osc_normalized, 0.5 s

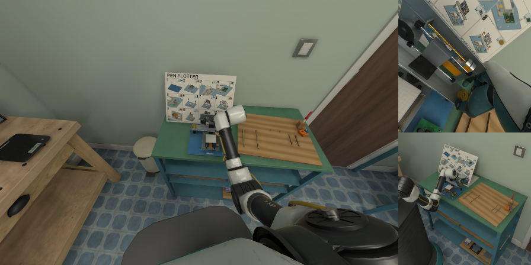R 555 -326 76, -1 -14 -99, 96 -27 3, 18, tips 15 24 124, 15 70 124, 7 44 74, -10 41 66, -21 39 59. Base. Head -15 48. Camera 82 -24 655, 62 -17 -76, -26 -97 1

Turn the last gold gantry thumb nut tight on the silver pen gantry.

[0.001, 0.000, -0.006, 0.000, 0.000, 0.000, 0.64, 0.000, 0.000, 0.000, -0.002, -0.007, 0.004, 0.000, 0.000, 0.000, 0.000, 0.000, 0.000, 0.000, 0.000, 0.000, 0.000, 0.000, 0.000, 0.000, 0.000]
